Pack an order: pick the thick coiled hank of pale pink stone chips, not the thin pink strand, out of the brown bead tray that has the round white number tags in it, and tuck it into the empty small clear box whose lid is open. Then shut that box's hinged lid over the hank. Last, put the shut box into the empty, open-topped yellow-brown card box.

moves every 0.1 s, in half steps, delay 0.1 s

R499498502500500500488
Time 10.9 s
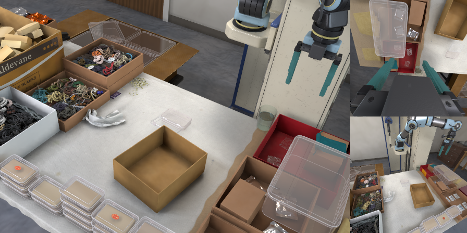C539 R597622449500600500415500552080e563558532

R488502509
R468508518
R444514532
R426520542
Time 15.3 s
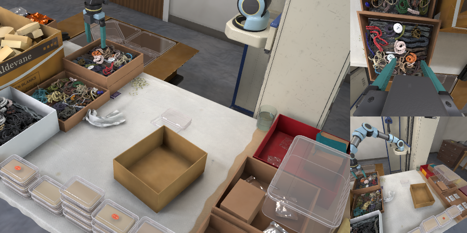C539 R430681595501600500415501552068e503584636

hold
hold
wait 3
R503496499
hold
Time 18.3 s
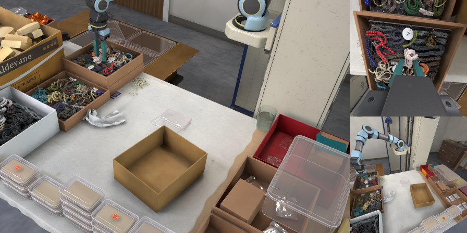C539 R436694586500600501414500552024e501587632

R500498500500500500490
R500498500500500500490
R503500499500500500490
R502488501499500502490
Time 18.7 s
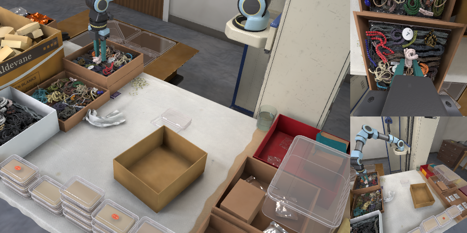C539 R436694586500600500415500552022e501587632

R502470501
R501454498500500500500
R501446498
R504440498
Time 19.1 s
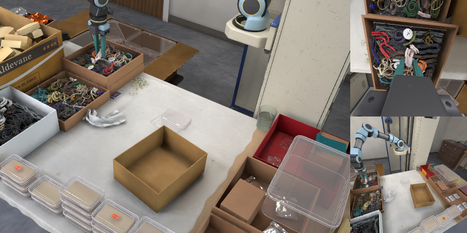C539 R436685586500600500415500552022e503582633

R508438495e517470503
R512436491e517468503
R516434489e519464500
R515440490
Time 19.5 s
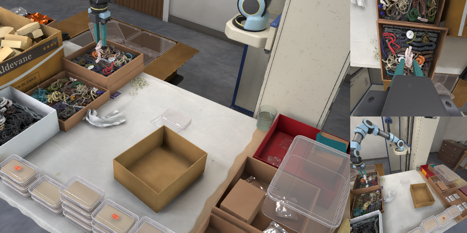C539 R438671584500600500415499552022e507575633

R512454491
R509472493
hold
hold
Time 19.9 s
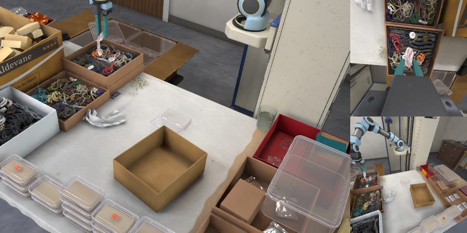C539 R440665583500600500415500552022e509571632

hold
hold
hold
hold
